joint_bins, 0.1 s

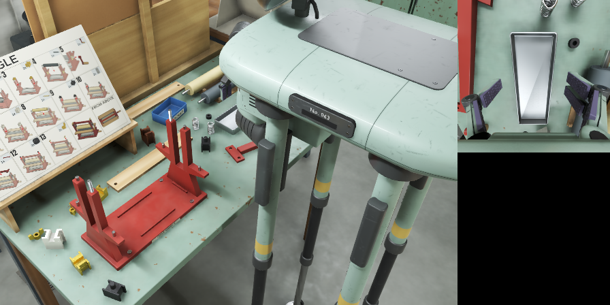R joints 108 92 -81 134 -83 95 -64, 488 -224 63, 1 0 -100, 100 0 1, 111. Torso joints 618. Base. Camera -267 700 928, 49 -56 -67, -75 -66 0

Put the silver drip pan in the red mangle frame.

128 128 127 128 127 128 128 236 128 128 128 128
